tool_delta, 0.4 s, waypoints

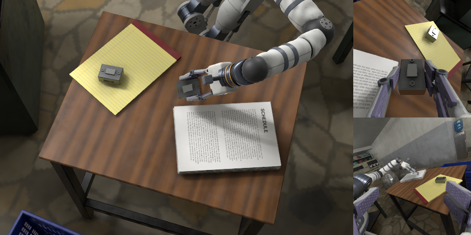R -210 1132 1202, 47 7 -88, -83 38 -41, 120. L 69 1261 708, -69 71 16, -20 -40 89, 49. Camera 1367, 2 90 44, 100 -2 0

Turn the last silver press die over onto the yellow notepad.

R500500500 L515591589495524552490
